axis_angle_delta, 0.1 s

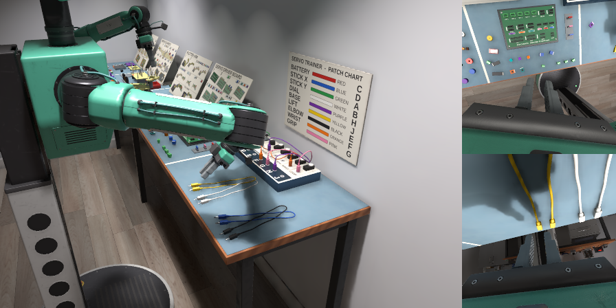R 425 -126 48, -69 14 -71, -20 -98 0, 19. L 410 396 344, 13 -21 -97, -33 -93 16, 19. Base. Camera 27 -1152 669, 40 80 -44, 90 -44 0

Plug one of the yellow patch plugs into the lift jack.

right position: -0.9 0.1 -0.7; rotation: -0.60 -0.80 0.03 0.4; gripper: 2.6
base: 0.0 0.0 0.0
